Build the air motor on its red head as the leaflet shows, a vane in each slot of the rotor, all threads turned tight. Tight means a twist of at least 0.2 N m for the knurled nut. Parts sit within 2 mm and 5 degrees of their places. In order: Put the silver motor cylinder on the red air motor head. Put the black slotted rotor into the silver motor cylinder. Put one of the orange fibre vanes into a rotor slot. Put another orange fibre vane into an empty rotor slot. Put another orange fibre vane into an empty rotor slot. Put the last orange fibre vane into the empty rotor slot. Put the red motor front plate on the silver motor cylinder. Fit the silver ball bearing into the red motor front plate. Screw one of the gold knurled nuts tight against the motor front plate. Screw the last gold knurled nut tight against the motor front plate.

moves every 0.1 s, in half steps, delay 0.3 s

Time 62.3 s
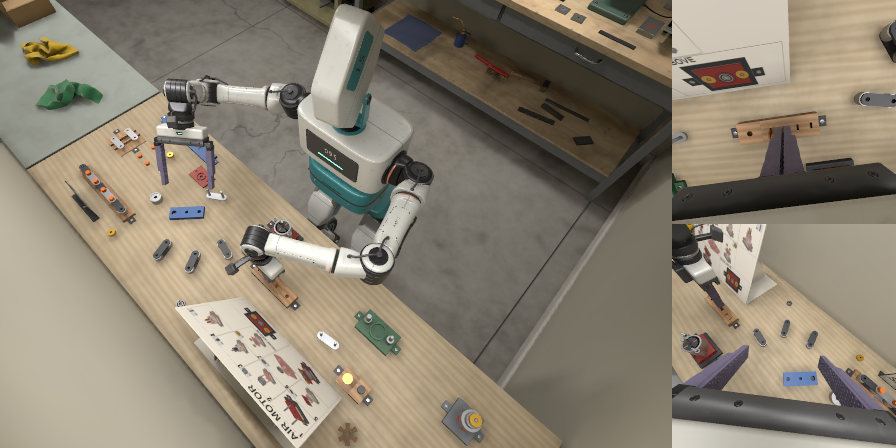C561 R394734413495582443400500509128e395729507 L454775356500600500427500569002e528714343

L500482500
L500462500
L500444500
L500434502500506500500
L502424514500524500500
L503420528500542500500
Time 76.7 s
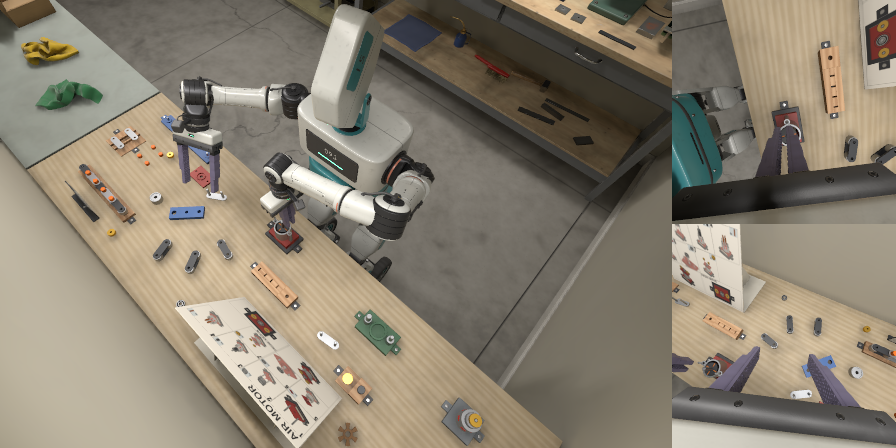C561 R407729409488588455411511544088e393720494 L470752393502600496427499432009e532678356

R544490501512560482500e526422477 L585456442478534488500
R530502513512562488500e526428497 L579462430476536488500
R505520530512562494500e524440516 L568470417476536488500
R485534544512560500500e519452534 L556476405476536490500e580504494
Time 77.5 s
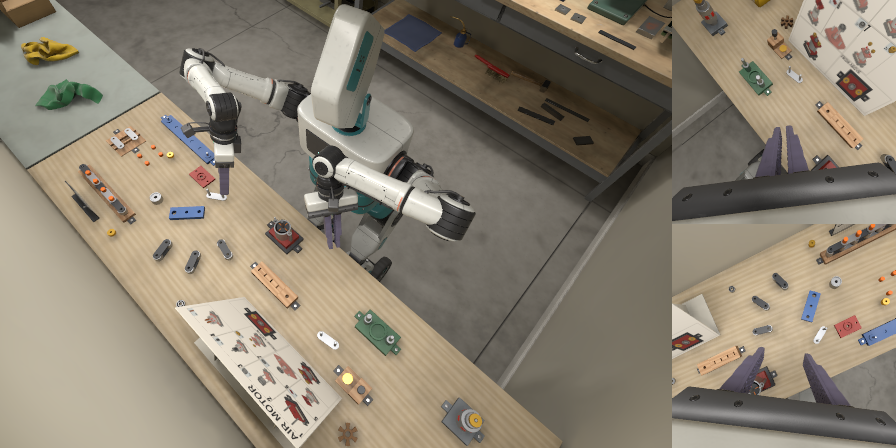C561 R421729414479597489483508598072e402686484 L504735363506592462402498479009e564672353

R437560569508542514500e495514540 L518498416480524498500
R439558571510540514500e491522532 L513498442486516498500
R439562571510540514500e489528528 L505500468492510498500
R439562569510542514500
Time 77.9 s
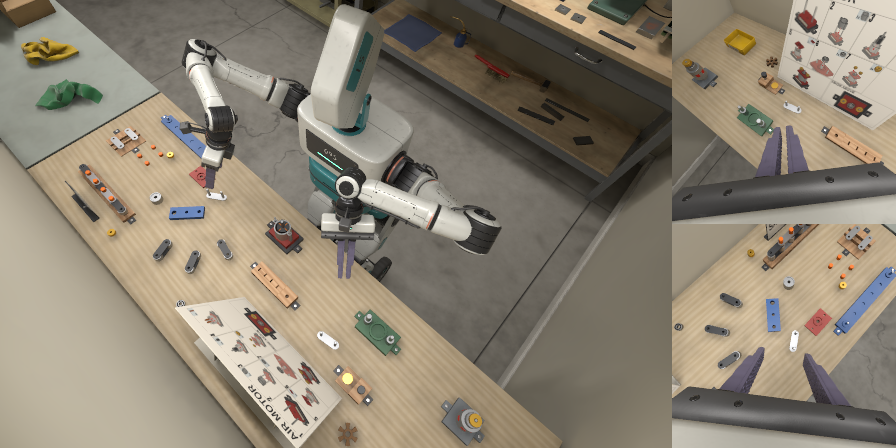C561 R407743429468595504519502598072e401686495 L511734341497585447400499504009e581681350

R439560569510542514500
R441560569510540514500
R449564559508532512500
R461564547504522510500
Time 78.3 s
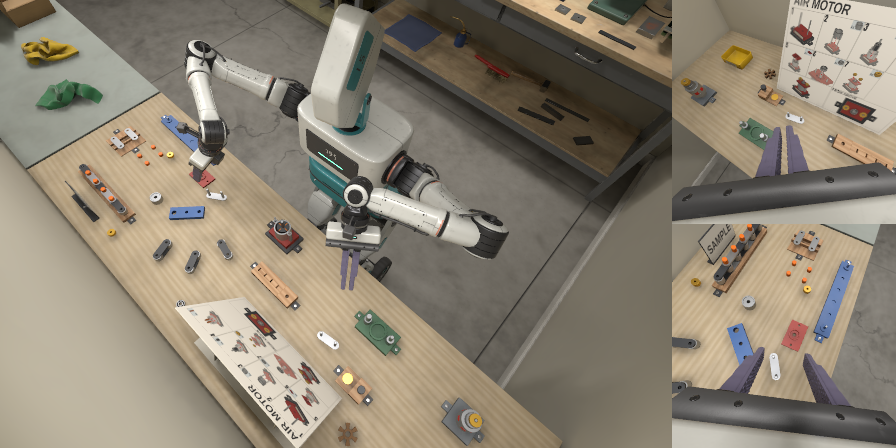C561 R393757445463590522549499587072e399693502 L512734335494582443401500510009e587685349

R473558529502512506500
R484546516502506502500
R492524508
R498508502
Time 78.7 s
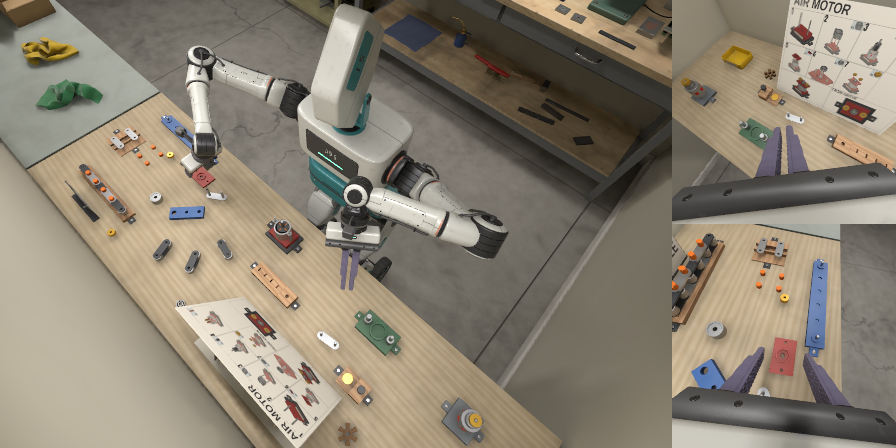C561 R383771457462586534567500574072e397701507 L512734335495582443401500510009e586685349

hold
hold
R500516502
R498534504
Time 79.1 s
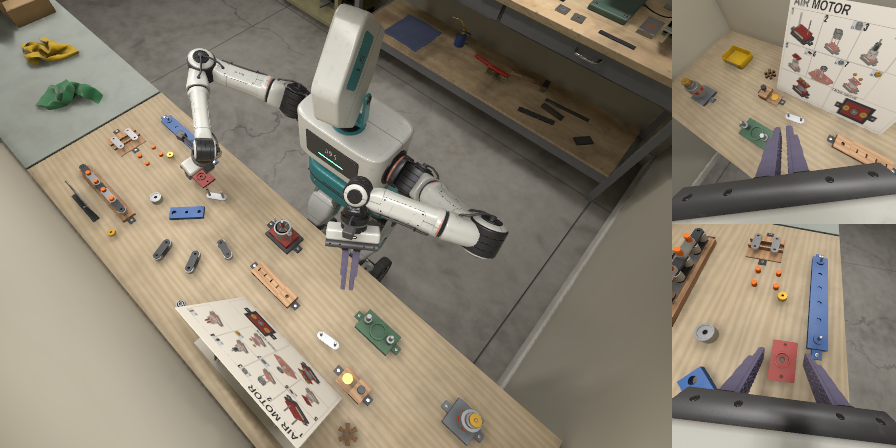C561 R381776459462585536568500573072e397704508 L512734335495582443400500510009e586685349

R496540506
R496536506
R498524504
R498512502
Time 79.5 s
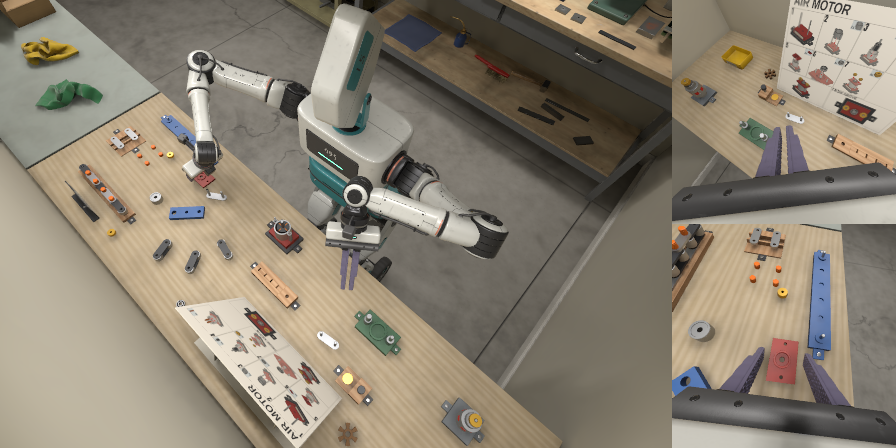C561 R381780459462585536568500573072e396705507 L512734335495582443400500510009e586685349

hold
hold
R500498500500500500476
hold
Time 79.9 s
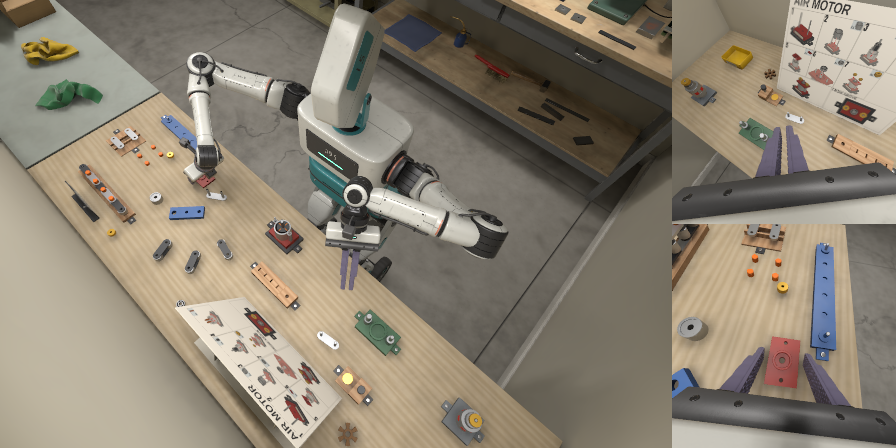C561 R380785460462585536568500573072e396707508 L512734335495582443400500510009e586685349

R500500500
hold
hold
hold
R500500500500500500492
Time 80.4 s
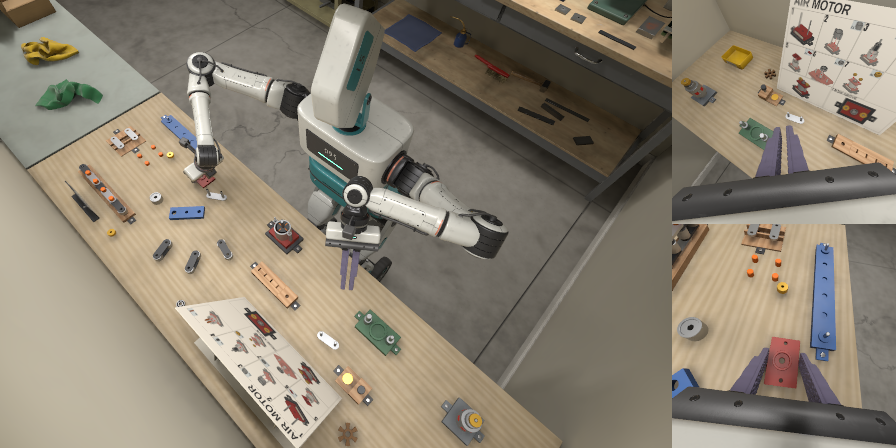C561 R380785460462585536568500573056e396707508 L512734335495582443400500510009e586685349

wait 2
R500478500
R500454500
R502428496498498500500
R504414490500492500500
R513428472502474500500e508466494
R521452454502456502500
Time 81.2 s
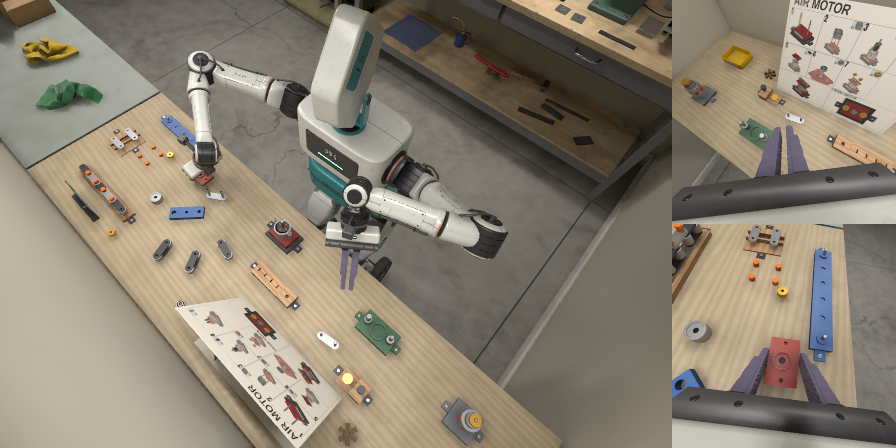C561 R380780460462586535568500573056e396706509 L512734335495582443400500510009e586685349

R527468447500448502500
R529478443500448500500
R529484443500448498500
R529484441500448498500
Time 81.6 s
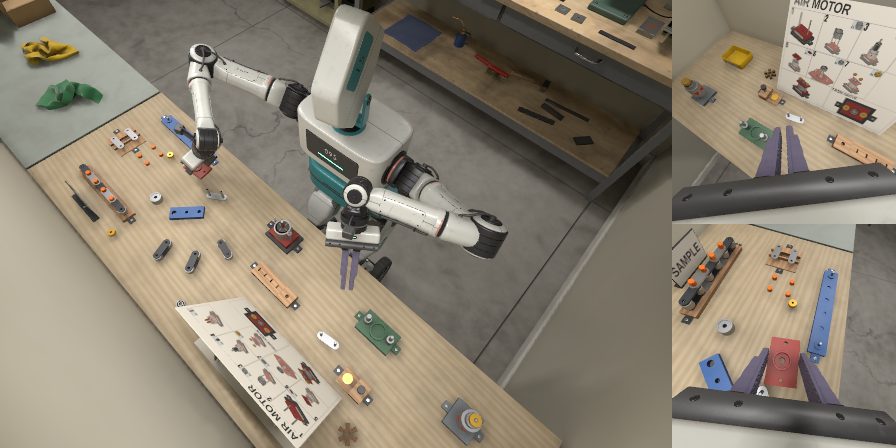C561 R383765454456585528552500585056e398700509 L512734335495582443400500510009e586685349

R529482443500448500500
R531482443500446500500e504486496
R531484443498446500500
R533484443498448500500
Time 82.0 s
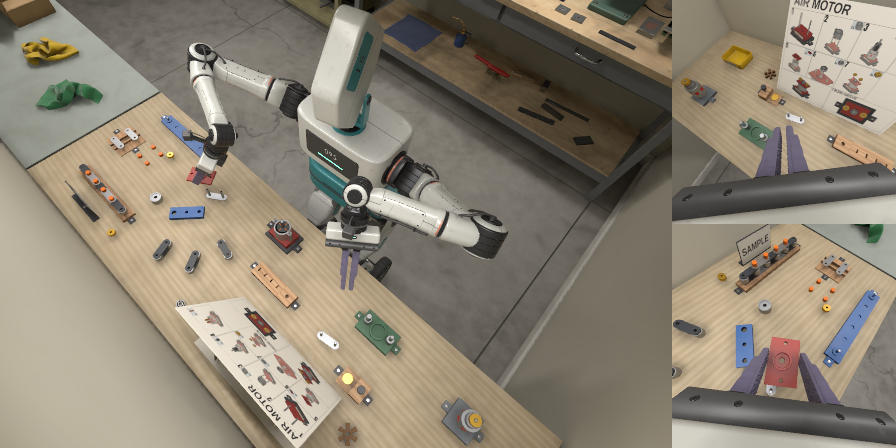C561 R390760441449585508514499599056e398698506 L512734335495582443400500510009e586685349

R535484445500448500500
R537484447500448498500
R539486449500448498500
R543488453500446500500e502498506
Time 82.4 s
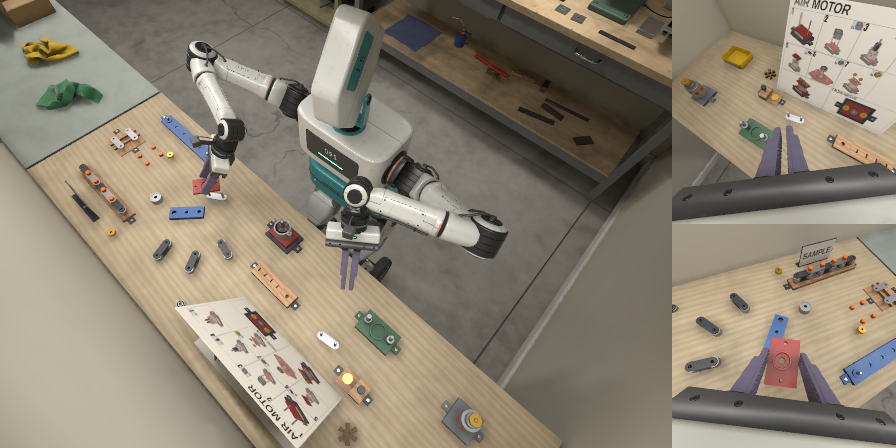C561 R398756427450585484468500595056e399695505 L512734335495582443400500510009e586685349

R547490457498446500500e504498508
R551490461498448500500
R555492465500448500500
R557494469500446500500
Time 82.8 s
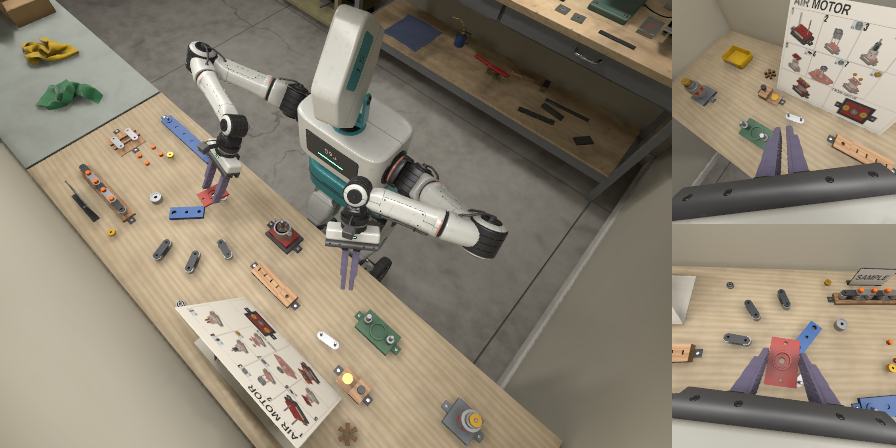C561 R406754417459586468437499578056e399695505 L512734335495582443400500510009e586685349

R561496473500446498500
R563498475500448498500
R564498477500448500500
R566500479500446500500e498498490
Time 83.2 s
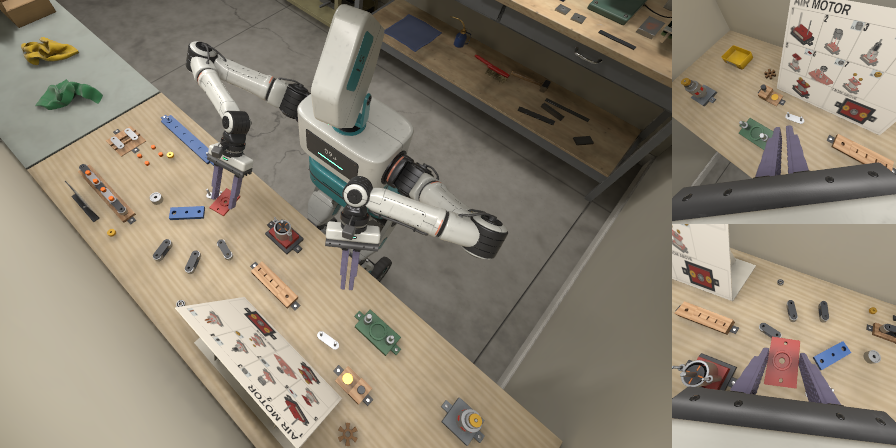C561 R418752409475585454411499546056e399696506 L512734335495582443400500510009e586685349

R566500481498446500500
R564500481498448500500
R566500483500448500500
R566498483500446500500
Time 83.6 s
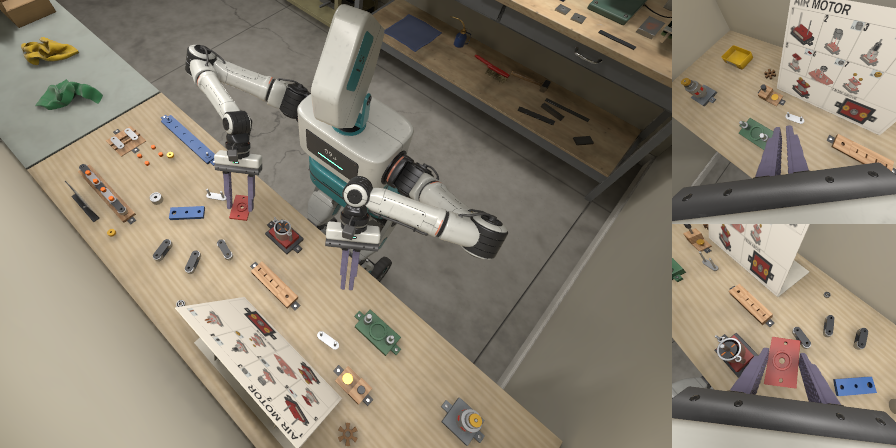C561 R432752404496586449400499507056e398697504 L512734335495582443400500510009e586685349

R566500485500446500500
R564500485500448498500
R562500485500450500500
R556504487500452500500e499504450
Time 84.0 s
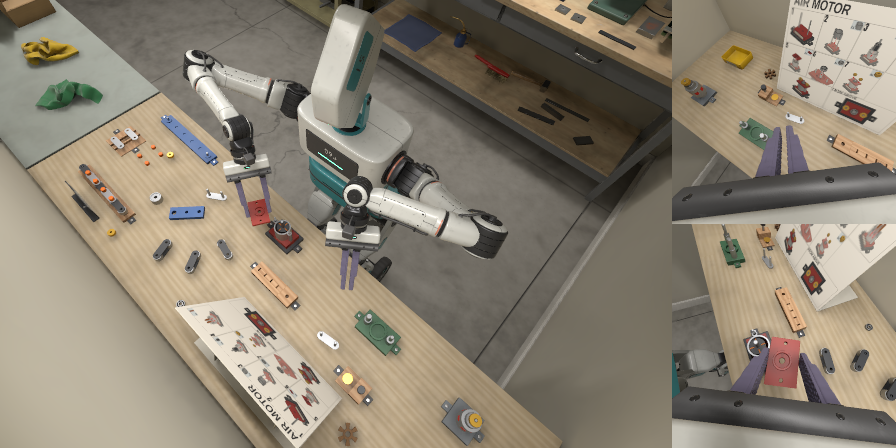C561 R449752399519585452408499461056e396698494 L512734335495582443400500510009e586685349

R538518493498466500500e501506466
R520530496498484500500
R508520500500494500500
R502506500
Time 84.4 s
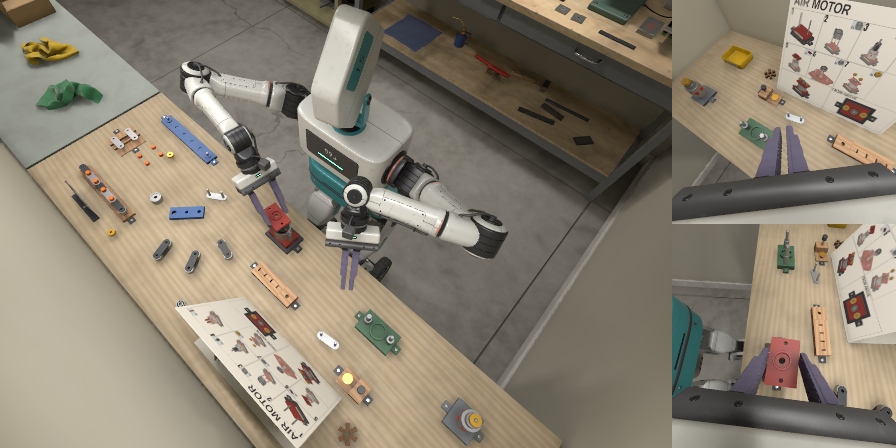C561 R461752397535586462426500433056e396699485 L512734335495582443400500510009e586685349

hold
hold
R498502500
R498506500
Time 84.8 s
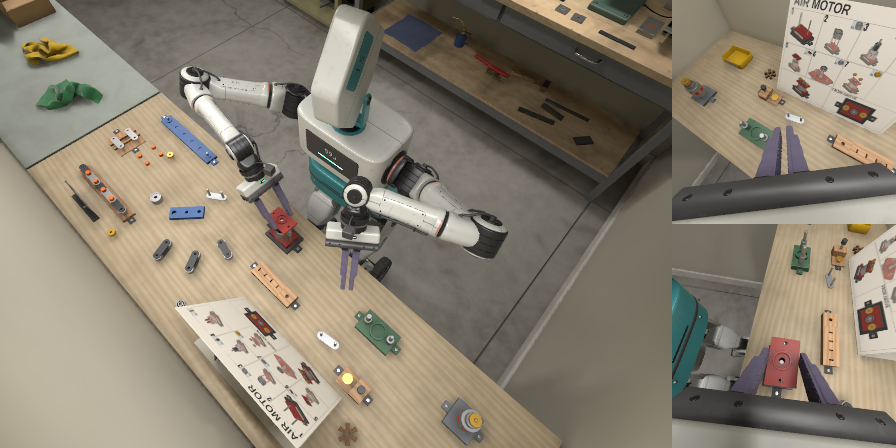C561 R464756396538585464432499427056e396700483 L512734335495582443400500510009e586685349

R498510502
R500514502
R500516500
R500516500
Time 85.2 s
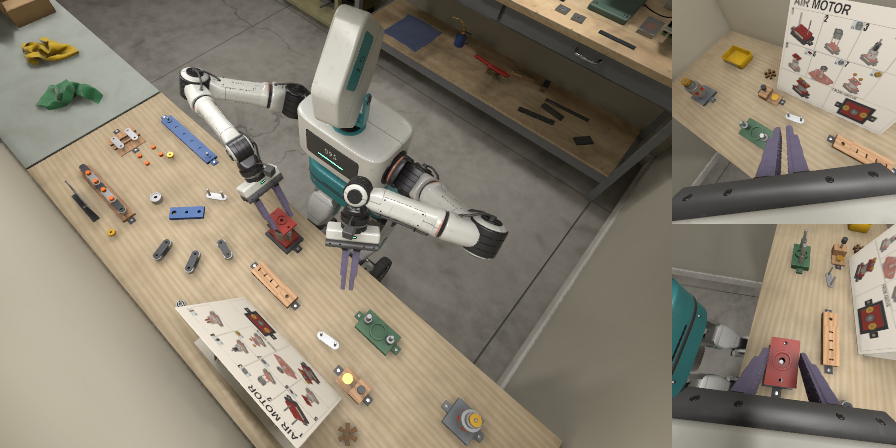C561 R463757396537586464431499427056e396701482 L512734335495582443400500510009e586685349

R500516500
R500516500
R500514500
R500510500
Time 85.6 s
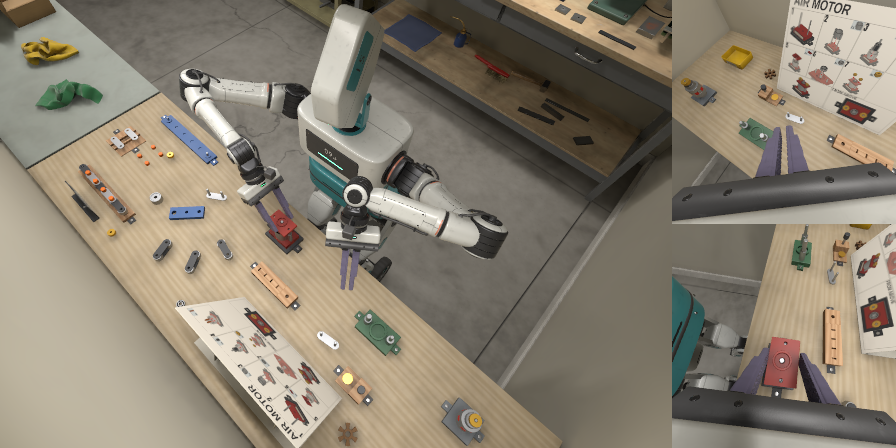C561 R463761396537586464431499427056e396702482 L512734335495582443400500510009e586685349

hold
hold
hold
R500502500
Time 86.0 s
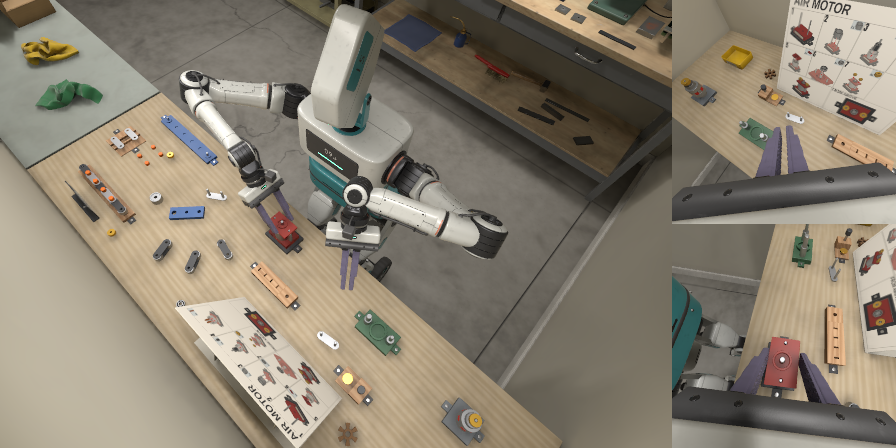C561 R463764396537586464431499427056e395704482 L512734335495582443400500510009e586685349

R500506500
R500508500
R500506500
R500506500
R500510500
hold
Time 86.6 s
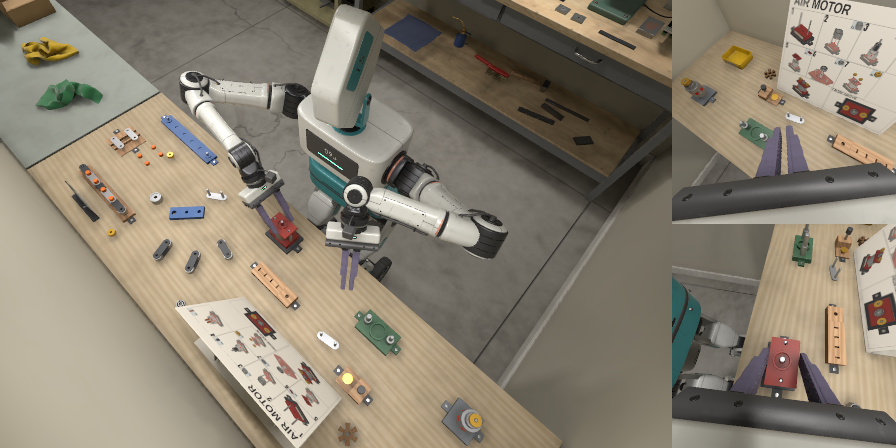C561 R463765396537586464431499427056e395704482 L512734335495582443400500510009e586685349

hold
R500500502
R500492502
R500490500
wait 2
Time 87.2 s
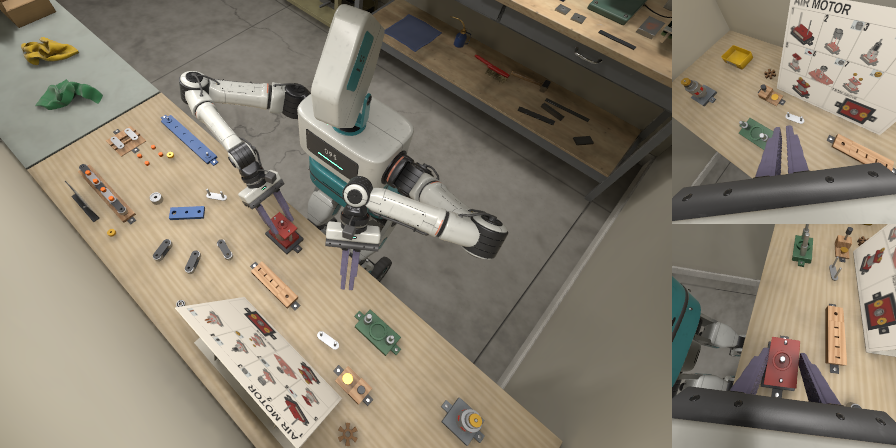C561 R463765396537585464431499427056e395704482 L512734335495582443400500510009e586685349

hold
R500502500
R500506500
R500508500
R500508500
R500508500
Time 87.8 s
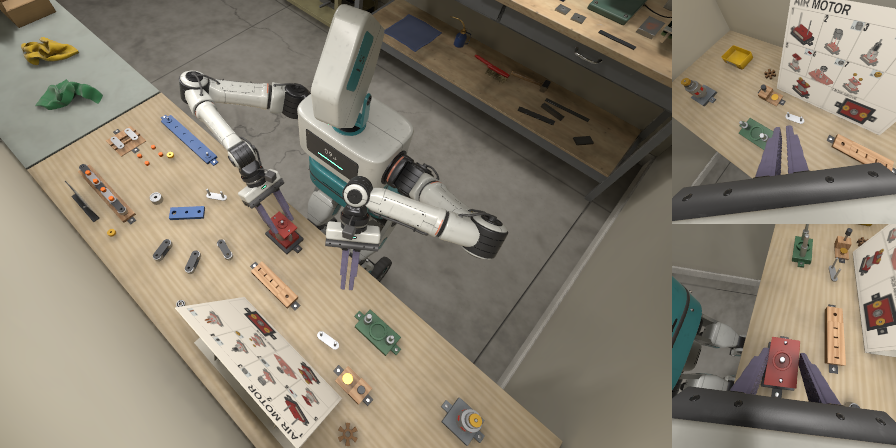C561 R463764396537586464431499427056e395704482 L512734335495582443400500510009e586685349

R500510500
hold
R500510500502500500500
hold
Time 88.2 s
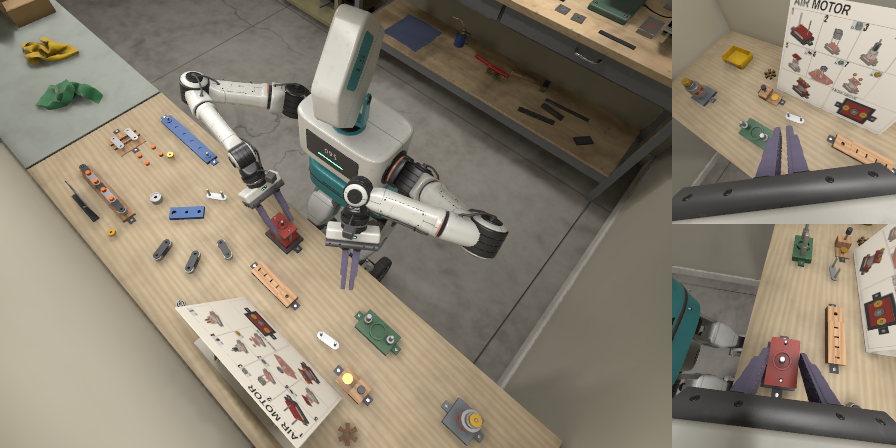C561 R463765396537585464431499427056e395704482 L512734335495582443400500510009e586685349

hold
R500500500
R500492500
hold
R500494500
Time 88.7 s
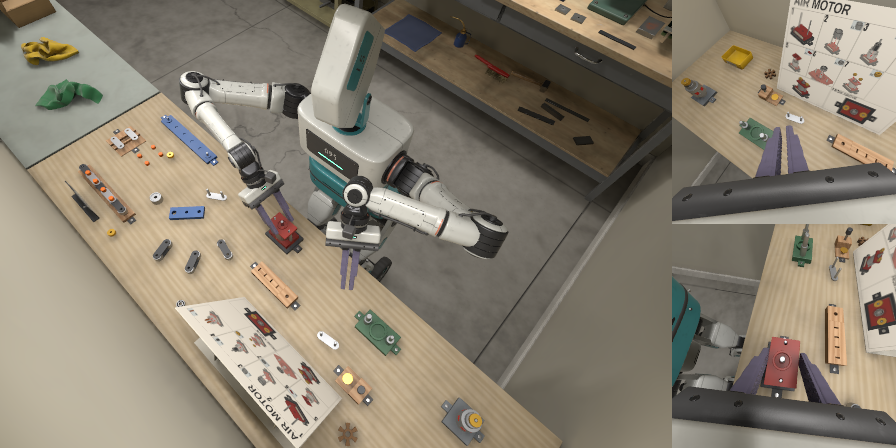C561 R463765396538585464431500427056e395705482 L512734335495582443400500510009e586685349

hold
hold
R502502500
R502506500
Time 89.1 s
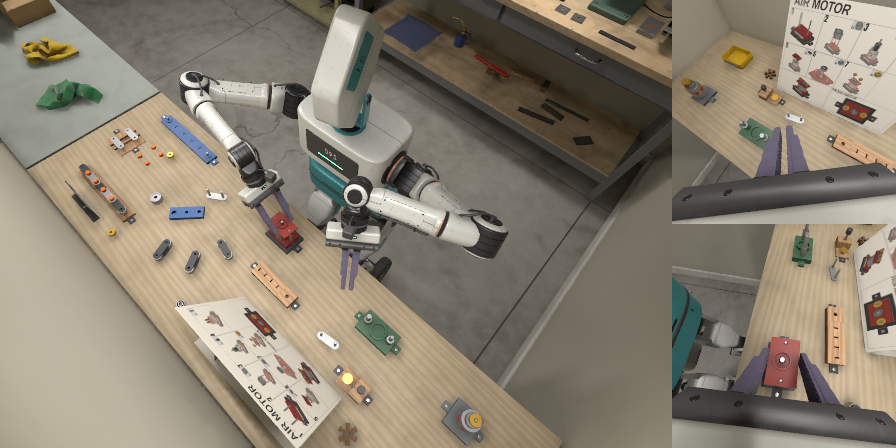C561 R463764396537586464431500427056e395704482 L512734335495582443400500510009e586685349

R500508502
R500508500
R500508500
R500508500
hold
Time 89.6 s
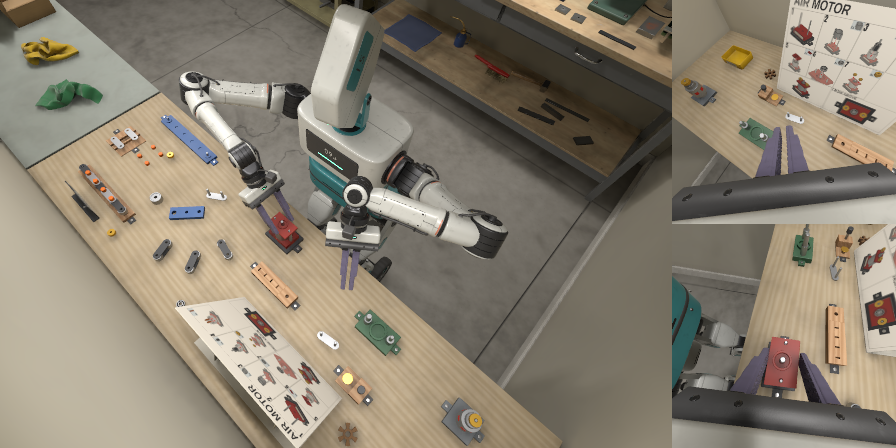C561 R464765396537586464431500427056e395704482 L512734335495582443400500510009e586685349

hold
R500500500500500500511
hold
hold
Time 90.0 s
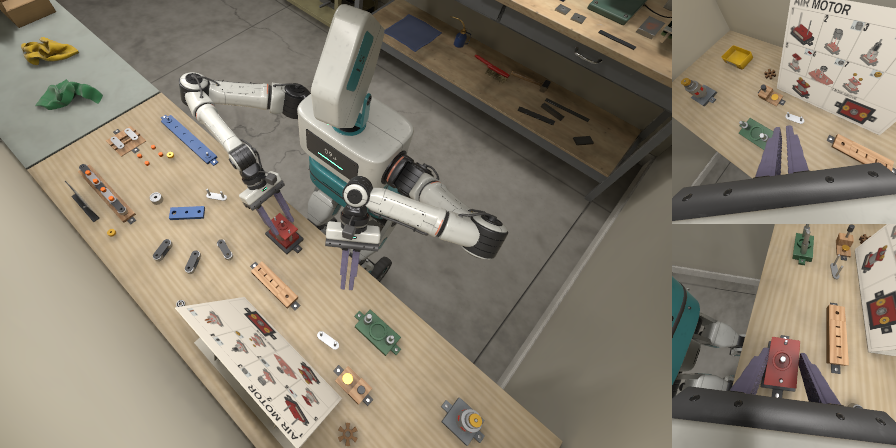C561 R464766396537586464431500427056e395705482 L512734335495582443400500510009e586685349

hold
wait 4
R500478500e504484502
R498454498
R486442488500508500500
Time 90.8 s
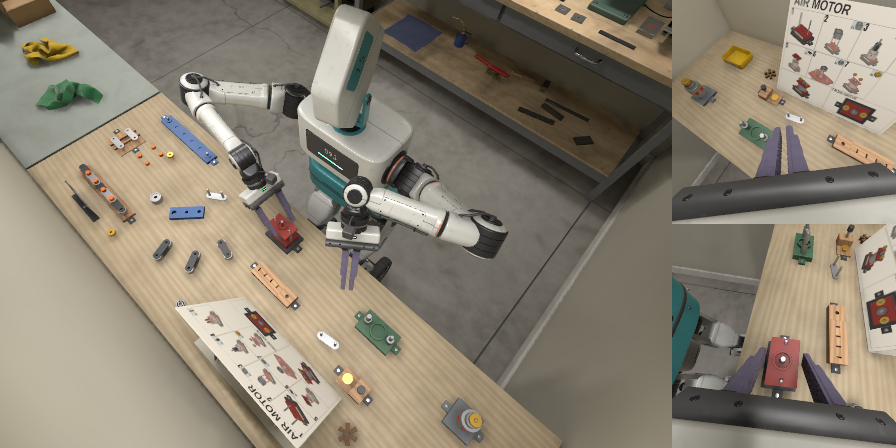C561 R464766396537586464431500427067e395705482 L512734335495582443400500510009e586685349

R468446475500516500476
R445472457498528500500
R425502443496538498500
R415514436496542500500e500498498
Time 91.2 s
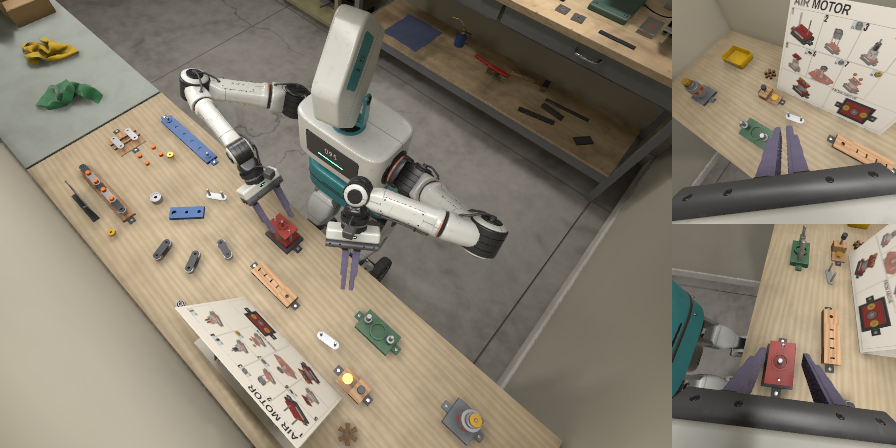C561 R462758395537586463430500429067e396701482 L512734335495582443400500510009e586685349

R415516436496542500500e502494492
R417514436496542500500
R415516438496544502500
R415516438496544502500
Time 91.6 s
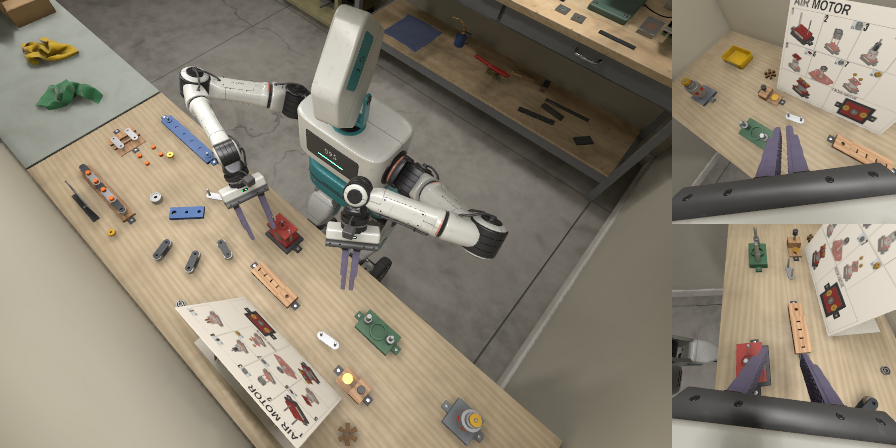C561 R447756384527585454414500450050e396700482 L512734335495582443400500510009e586685349

R415514438496542500500
R415514440496542500500e511494462
R415516440496544502500
R415514440496544502500
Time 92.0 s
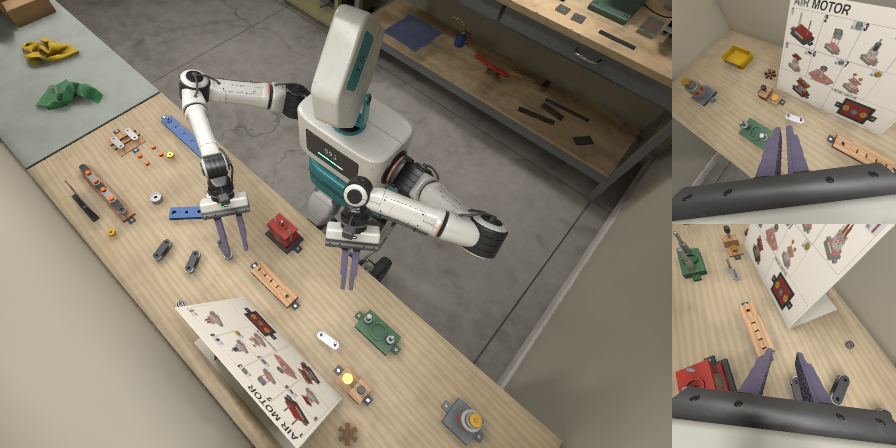C561 R428759370510583446402499480043e397700477 L512734335495582443400500510009e586685349

R415516440496542500500
R415516440496542500500
R419518444496542502500
R431528449496534502500
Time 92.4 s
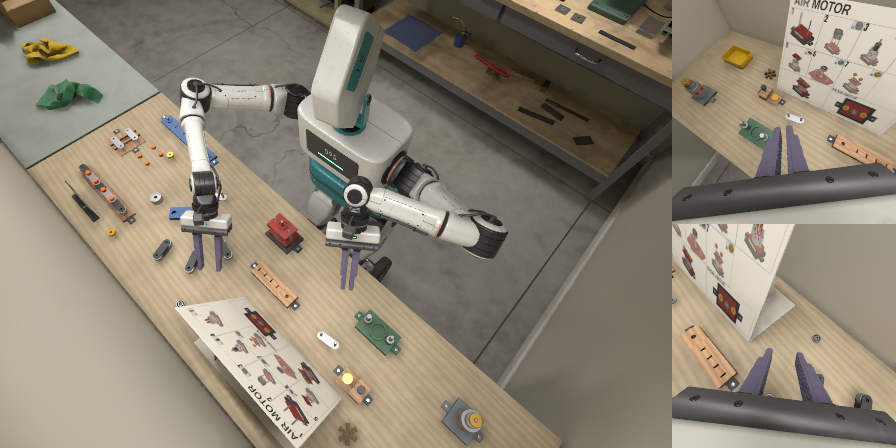C561 R409763356492582444401499513043e400700468 L512734335495582443400500510009e586685349

R447542457496524502500
R467546469498514502500
R484540480
R494522490
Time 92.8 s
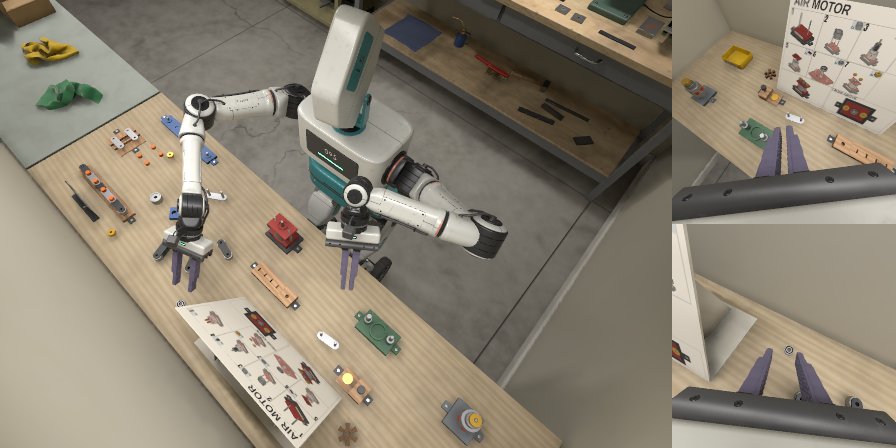C561 R392767344476581447409500542043e404703455 L512734335495582443400500510009e586685349

hold
hold
hold
R496518494
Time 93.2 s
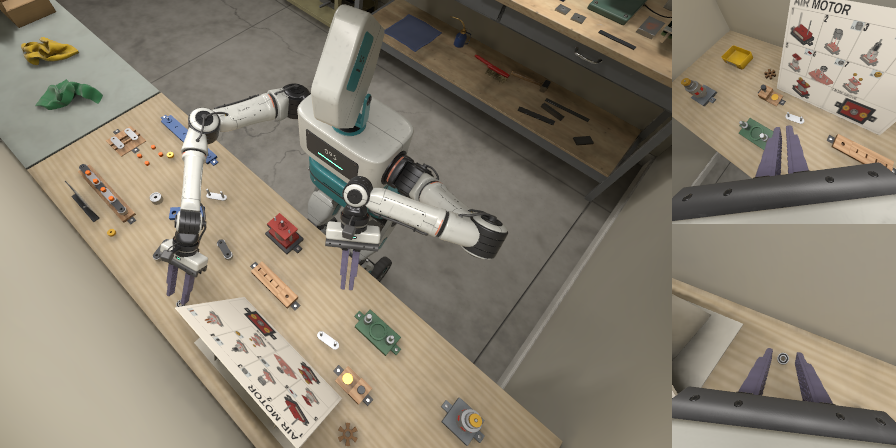C561 R387775339472581448412500547043e407709449 L512734335495582443400500510009e586685349

R492536488e508514484
R492540486e508520482
R494534488e506522486
R496524494
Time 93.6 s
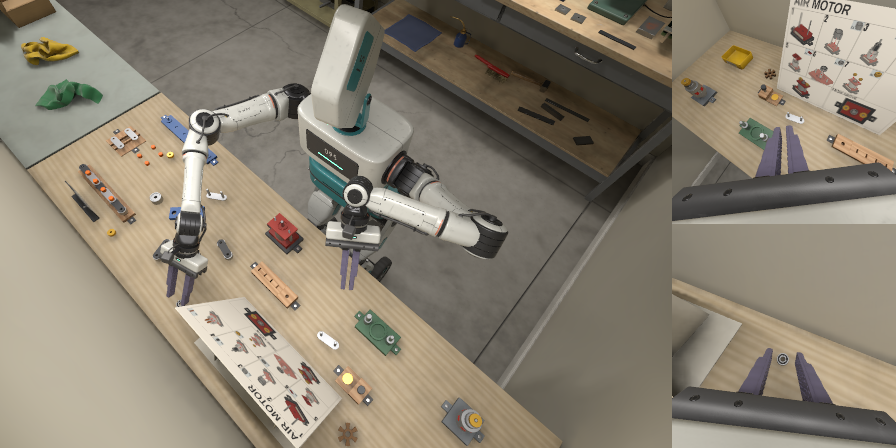C561 R386778338472580448412500547043e407710448 L512734335495582443400500510009e586685349

R498512498500502500500
R500504498
hold
hold
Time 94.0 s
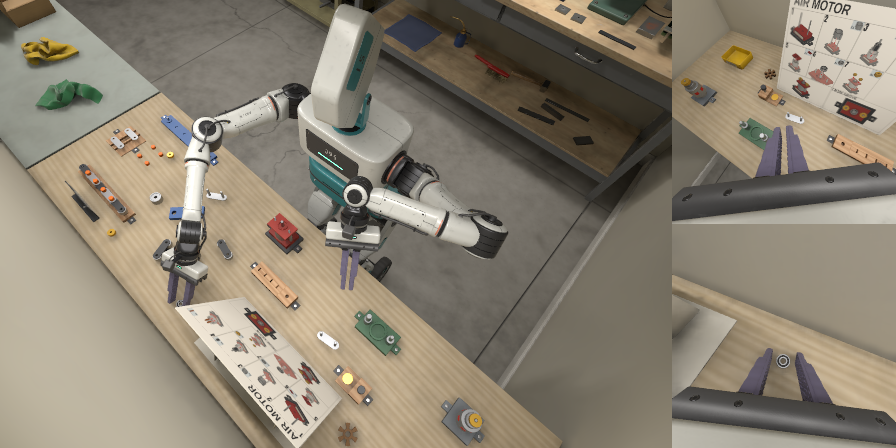C561 R385784336472580448412500547043e408714445 L512734335495582443400500510009e586685349

R500500500500500500460
R500500500500500500460
R500500500500500500460
R500500500500500500460
hold
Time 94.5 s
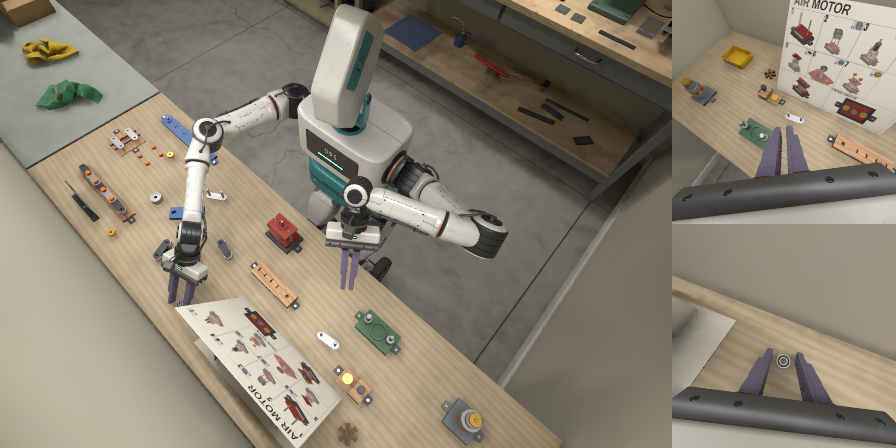C561 R385785336471580448412500548043e409714444 L512734335495582443400500510009e586685349

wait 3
R500476500
R500452500
R504428504500498500500
R516416510500494500500
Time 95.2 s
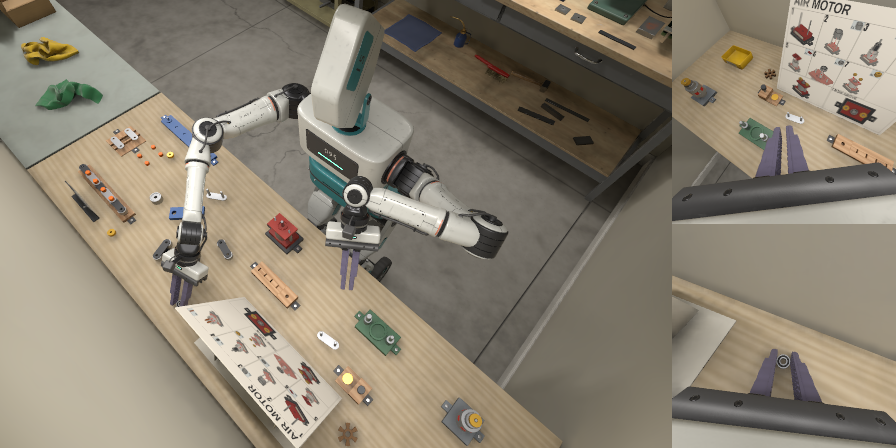C561 R385785336471580448412500548025e409714444 L512734335495582443400500510009e586685349

R541428529500484500500
R565454549500474500500
R579472560500468498500
R585482564502466498500e475478568
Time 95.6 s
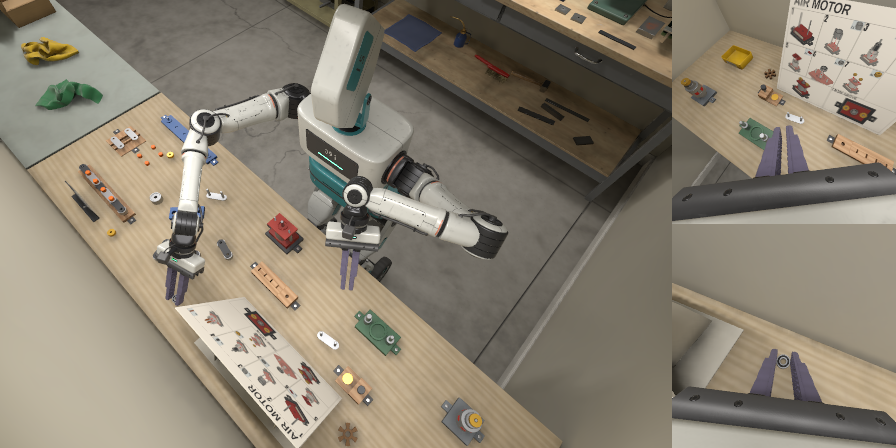C561 R387770337472580447411500546025e408707447 L512734335495582443400500510009e586685349

R587486566502468500500e481480564
R589488566502468500500e483488560
R587486566502466498500e485494556
R587486566502466498500e487496552 L500500500
